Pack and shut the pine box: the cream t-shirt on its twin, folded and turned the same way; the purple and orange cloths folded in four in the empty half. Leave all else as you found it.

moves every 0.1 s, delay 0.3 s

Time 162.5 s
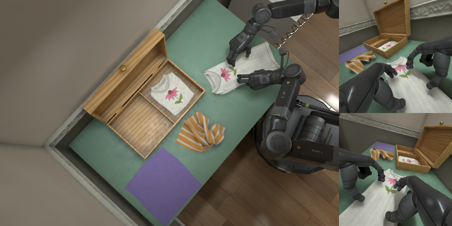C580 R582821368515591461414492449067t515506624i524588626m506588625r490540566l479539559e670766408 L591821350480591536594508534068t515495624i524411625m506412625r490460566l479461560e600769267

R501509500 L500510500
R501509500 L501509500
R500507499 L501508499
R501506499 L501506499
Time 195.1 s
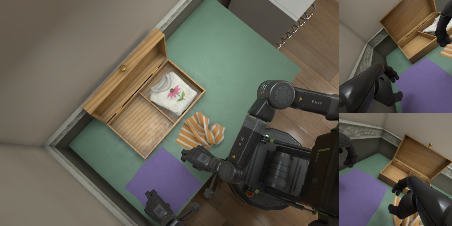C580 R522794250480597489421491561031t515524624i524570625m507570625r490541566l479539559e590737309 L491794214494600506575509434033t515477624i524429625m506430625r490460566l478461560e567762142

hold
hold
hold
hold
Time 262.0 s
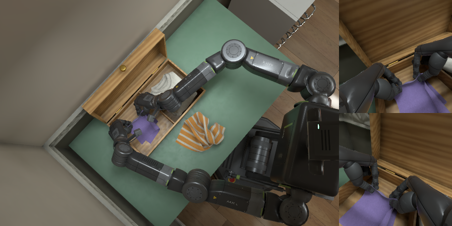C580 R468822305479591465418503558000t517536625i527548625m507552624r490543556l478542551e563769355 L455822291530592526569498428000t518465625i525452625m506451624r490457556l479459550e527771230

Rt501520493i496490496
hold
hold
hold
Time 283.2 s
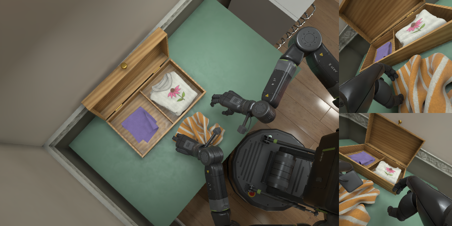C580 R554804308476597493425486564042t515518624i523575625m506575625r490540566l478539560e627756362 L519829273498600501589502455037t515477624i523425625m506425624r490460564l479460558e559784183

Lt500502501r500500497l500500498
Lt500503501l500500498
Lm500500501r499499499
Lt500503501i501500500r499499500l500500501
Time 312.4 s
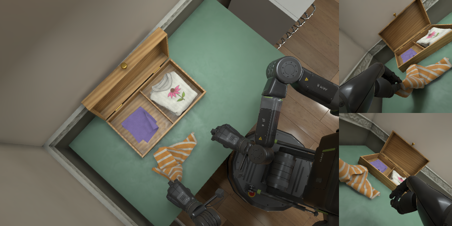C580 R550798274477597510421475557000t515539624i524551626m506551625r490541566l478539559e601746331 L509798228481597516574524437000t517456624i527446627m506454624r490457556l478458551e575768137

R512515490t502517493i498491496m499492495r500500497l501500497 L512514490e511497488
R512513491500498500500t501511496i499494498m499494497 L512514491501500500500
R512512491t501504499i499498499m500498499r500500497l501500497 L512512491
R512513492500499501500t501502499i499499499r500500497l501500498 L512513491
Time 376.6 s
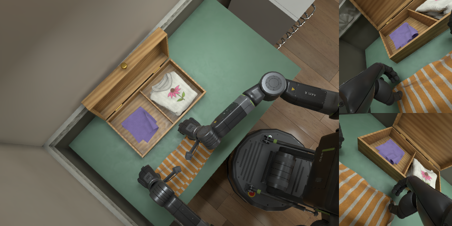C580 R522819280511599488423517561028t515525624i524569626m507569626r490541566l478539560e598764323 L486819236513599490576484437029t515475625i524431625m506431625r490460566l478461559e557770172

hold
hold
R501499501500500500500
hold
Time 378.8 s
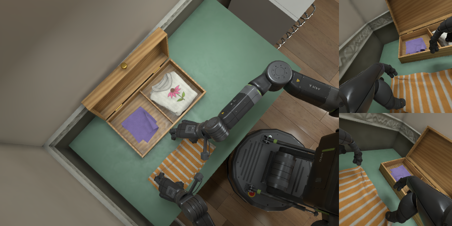C580 R516805273498598480402502520068t515505624i524588626m507588626r490541566l478539560e601762332 L505805233507598519596499471068t515495625i524412626m506412625r490460566l478461559e566769149

R499499490494486503500 L517498502506489501500
R498499490494486502500 L516498502506489501500
R498498489495487502500 L516499502505489501500
R500498489495487502500 L515499503505490502500
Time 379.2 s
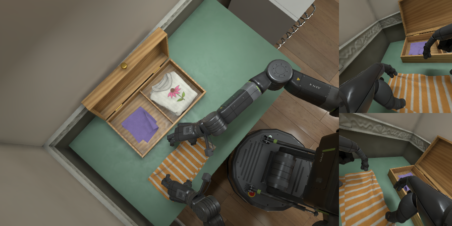C580 R515805269498596472400498499068t515505624i524588626m507588626r490541566l478539560e602764333 L512804233501596528599503487068t515495625i524412626m506412625r490460566l478461559e569770145

R501498490494487502500 L513498503505490502500
R502500491495488501500 L511499503504491502500
R501499491495489501500 L510499503504492502500
R501499492496490501500 L510499503504493502500
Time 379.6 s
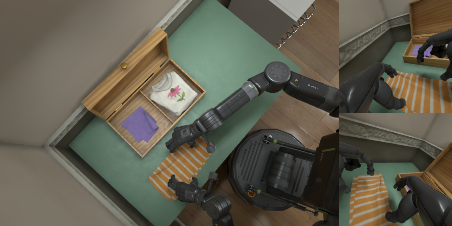C580 R514804264502594465402495481068t515505624i524588626m507588626r490541566l478539560e602768332 L517804234494593535600506503068t515495625i524412626m506412625r490460566l478461559e570771143

R502499493496492501500 L509499502503493502500
R502499496498495501500 L506498502502496501500
hold
L501499501500500500500
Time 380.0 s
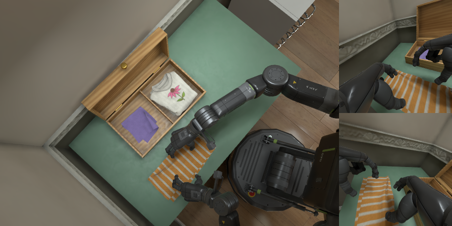C580 R514804261506591460406493468068t515505624i524588626m507588626r490541566l478539560e601771329 L520804235487591539599508514068t515495625i524412626m506412625r490460566l478461559e571773143

hold
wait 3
L501500501e499497500
hold
hold
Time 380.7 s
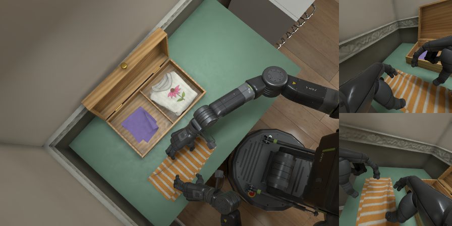C580 R514805260507591460406492466068t515505624i524588626m507588626r490541566l478539560e601771329 L521804235487591539599508515068t515495625i524412626m506412625r490460566l478461559e571774144

hold
hold
R502498501 L502499501 B500500501
R502498503 L501499503 B500499503
R502499504500501500500 L501499504500501500500 B501497505
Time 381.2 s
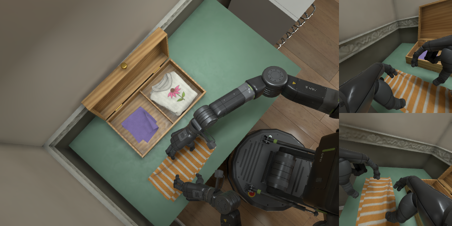C580 R514804260507591460406492466068t515505624i524588626m507588626r490541566l478539560e601771329 L521805236487591539599508515068t515495625i524412626m506412625r490460566l478461559e570773144

R502499505500502500500 L500498505500502500500 B501496507
R502499507499502500500 L500498506500502500500 B501495509
R502499508499503500500 L500498507500502500500 B501495511
R503499508500503500500e503497507 L501499508500503500500 B501494514
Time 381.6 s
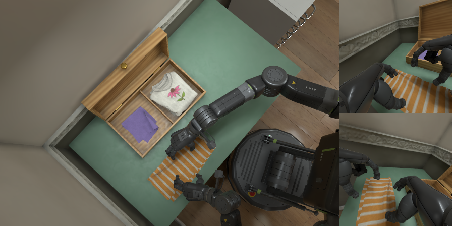C580 R515804260507591460406492466068t515505624i524588626m507588626r490541566l478539560e600772330 L521805236487591539599508515068t515495625i524412626m506412625r490460566l478461559e571773144

R503499509500503500500 L500499509500503500500 B501493515
R503498511500503500500 L500499510500504500500 B502492517
R504498513500504500500 L500498511500504501500 B502492518
R504499513500504500500 L499499512500504501500 B502491520
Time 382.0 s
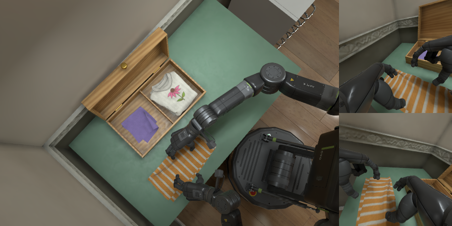C580 R515805260507591459406492466068t515505624i524588626m507588626r490541566l478539560e599771333 L521805236487591539599508515068t515495625i524412626m506412625r490460566l478461559e574773145

R503499513500505500500 L499499512500504500500 B502490521
R504498513500504500500 L499498513500505500500 B503490522
R504499515500505500500 L499498514500505500500 B503490523
R504499515500505500500 L499499514500505500500 B503489524
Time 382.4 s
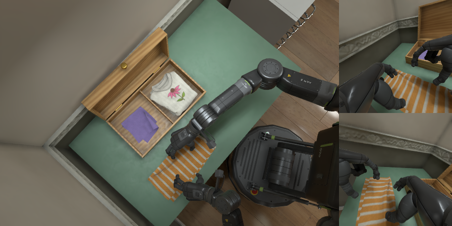C580 R515804260507591459406492466068t515505624i524588626m507588626r490541566l478539560e596771337 L521805236487591539599508515068t515495625i524412626m506412625r490460566l478461559e578774146

R504499515500505500500 L499499514500505500500 B502488525
R505498516500505500500 L499498515500505500500 B502488525
R505499517500505500500 L499498515500505500500 B503488525
R504499516500505500500 L499498515500505501500 B503489525
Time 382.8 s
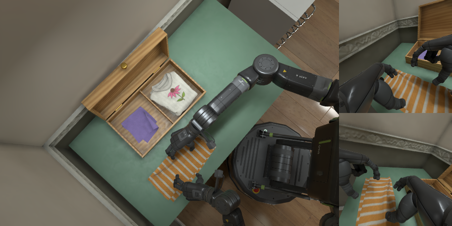C580 R514804261507591459406492466068t515505624i524588626m507588626r490541566l478539560e592771342 L521805236487591539599508515068t515495625i524412626m506412625r490460566l478461559e583775148

R503500516500505500500e506497513 L498499515500505501500 B503489525
R504499515500505500500 L499499514500505500500 B503488525
R505498515500505500500 L500499514500505500500 B503488524
R504498515500505500500 L499499515500505500500e493497507 B502489524
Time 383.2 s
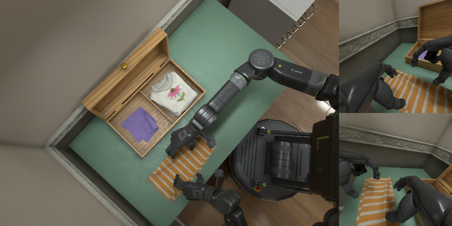C580 R514805261507591459406492466068t515505624i524588626m507588626r490541566l478539560e588771347 L520805236486591539599508515068t515495625i524412626m506412625r490460566l478461559e587775151

R504499515500505500500 L499499514500505500500e493497507 B502490523
R504499513500505500500 L499498512500505500500 B502490522
R503499513500504500500 L500499511500504500500 B502491520
R503499512500504500500 L499499511500504500500 B502491519
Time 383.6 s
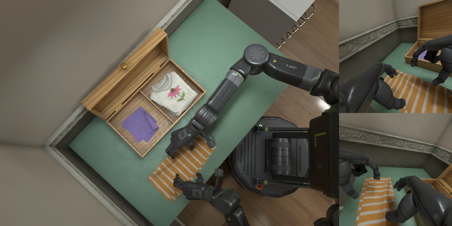C580 R515804261507591459406492466068t515505624i524588626m507588626r490541566l478539560e583770351 L521805236487591539599508515068t515495625i524412626m506412625r490460566l478461559e591775153

R503499511500504500500 L500499510500504500500 B502492518
R503499509500503500500 L500498510 B502492516
R503499509500503500500 L500498508500503501500 B502493515
R503498508 L499499507 B501494513
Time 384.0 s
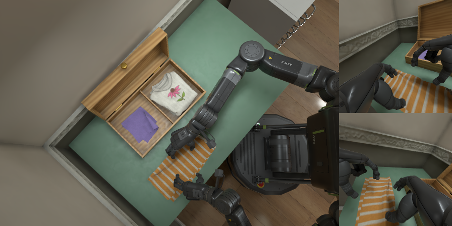C580 R515804261507591459406492467068t515505624i524588626m507588626r490541566l478539560e579770354 L521805236487591539599508514068t515495625i524412626m506412625r490460566l478461559e595775155

R502499507500502500500 L499499506500502500500 B501495511
R502499505500502500500 L501499505500502500500 B501496508
R502499504 L501498504500502500500 B501497506
R501499503500501500500 B500498505
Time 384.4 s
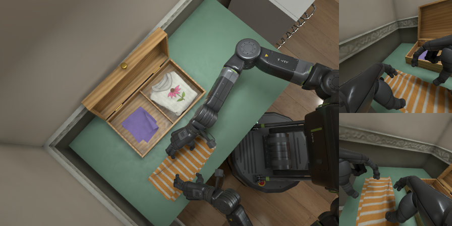C580 R515804261507591459406492466068t515505624i524588626m507588626r490541566l478539560e576771356 L521805236487591539599508515068t515495625i524412626m506412625r490460566l478461559e597775157

hold
L501499500
hold
hold
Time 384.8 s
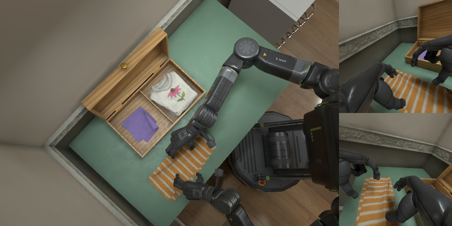C580 R515804261507591459406492467068t515505624i524588626m507588626r490541566l478539560e575771357 L521805236487591539599508515068t515495625i524412626m506412625r490460566l478461559e598775157

R500501499500497500500 L502501501500497500500
R499503498500494500500 L504503502500494500500
R497506498500491500500 L505505503500491500500
R497506497500490500500 L505506503500490500500
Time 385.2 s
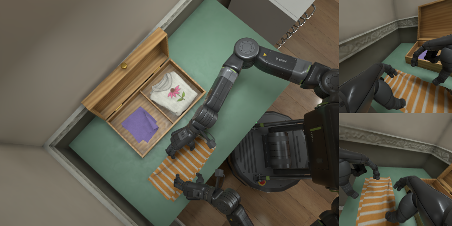C580 R515805261508591459406492465068t515505624i524588626m507588626r490541566l478539560e575771357 L521805236486591539598508516068t515495625i524412626m506412625r490460566l478461559e598775157

R496507497500488500500 L506507504500489500500
R497508496500487501500 L507508504500488500500
R496510496499486501500 L507510504500486500500
R496511496499486500500 L507511504500486500500
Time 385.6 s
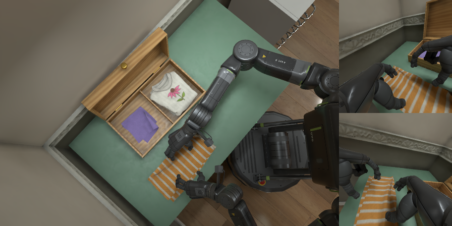C580 R513808260513591461412493453068t515505624i524588626m507588626r490541566l478539560e574772354 L522808237481591537595508529068t515495625i524412626m506412625r490460566l478461559e597778160

R496513495500486500500 L506513505499486501500
R497516495500486501500 L505516506499486501500
R498518495500486501500 L505518506499486500500e492511518
R498516496499487501500 L504517505499487500500e493510517
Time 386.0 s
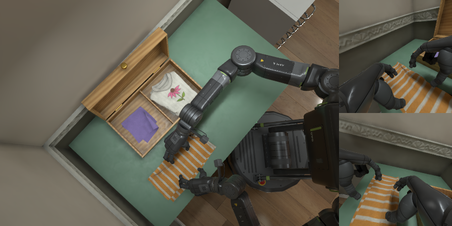C580 R511812258520591463423492437068t515505624i524588626m507588626r490541566l478539560e573776349 L524812239474591533588508547068t515495625i524412626m506412625r490460566l478461559e594782164

R498516496499488501500 L504516505499488501500e495510516
R499517496500490501500 L504516505500490501500
R499517497500492501500 L503516503500492501500
R500518498500494501500 L502515502500494500500
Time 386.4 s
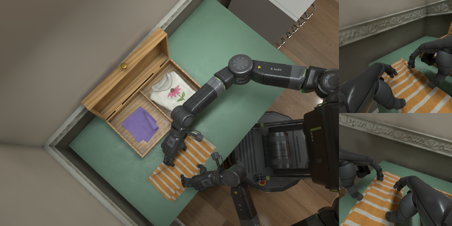C580 R510820256526591467436491424068t515505624i524588626m507588626r490541566l478539560e572780341 L526820241468591526578509562068t515495625i524412626m506412625r490460566l478461559e592787171

R500514499 L501510501
R501510500500499500500 L501505501
R501506500
R501504500 L501500500
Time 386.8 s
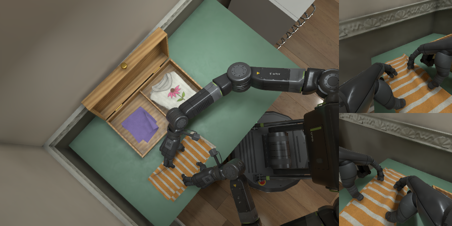C580 R510827255528591469443490419068t515505624i524588626m507588626r490541566l478539560e572783335 L526826241466591524572509569068t515495625i524412626m506412625r490460566l478461559e592791175

R502504500
L500500500
R502504500
hold
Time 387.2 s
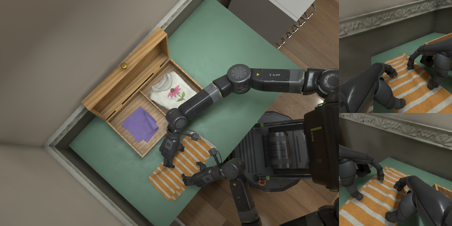C580 R510828255528591469443490419068t515505624i524588626m507588626r490541566l478539560e572784334 L526826242466591524572510568068t515495625i524412626m506412625r490460566l478461559e592791175

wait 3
L500498499
Rt499501501
hold
Rt498501500
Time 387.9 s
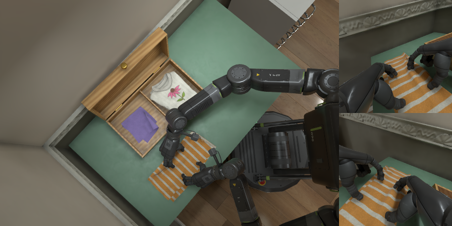C580 R510828255529591470443491418068t516505624i524588626m507588626r490541566l478539560e572784334 L526826242466591524572509568068t515495625i524412626m506412625r490460566l478461559e592791175

Rt499500500i500501500m500499500 L501499500
Rt499504500i500499500m500497500r500500499l501500499
Rt500515500i499493500m500492499r500500497l501501498
R502504500499500501500t501528497i499486499m499486497l501500497
Rt502539492i499482498m499483496r500500497
R501503499498501502500t501536490i499481497m499482496r500500497l500500498
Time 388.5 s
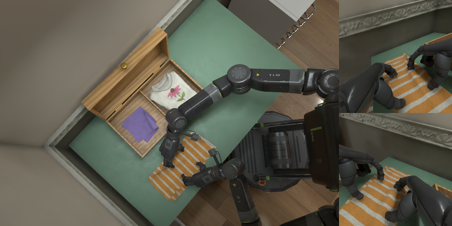C580 R510828255529591470443491418066t516505625i524588626m507586626r490541565l479539559e572784334 L526826241466591524572510568068t515495625i524412626m506412625r490460566l478461559e592791175

Rt501525490i499482496m500483496r500500497l500500498
R502498501498500501500t501514495i499485497m500485497r500500497l501501498
R502498501t499502501i500492499m500492500r500500497l501501498
R501499501499500501500t499496503i500496500m500496501l500501498
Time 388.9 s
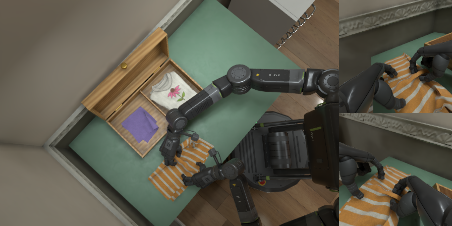C580 R510829255527591469443489419004t518546617i522565623m506565621r490541562l479539556e573785335 L526826241466591524572509568068t515495625i524412626m506412625r490460566l478461559e592791175

R501499500499500501500t498495503r500501497l500500498
R501500500499500501500t499498502i500495500m500495500l500500498
Rt499503500i500495499m500495499l500501498
R502500501499500501500t500505499i500495499m500495499r499501499
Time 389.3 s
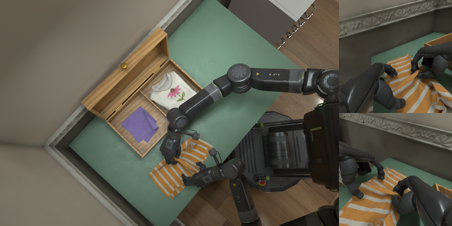C580 R510829255526591467443487419000t518545619i522560624m506559623r490541558l479540553e573786336 L526826241466591524572510568068t515495625i524412626m506412625r490460566l478461559e592791175

Rt500510497i499493498m500493498
R502500501499500500500t501513495i499491497m499491497r499502499l500501500
R501500500499500500500t501517492i498488496m499489495
Rt502520490i498486495m499487494
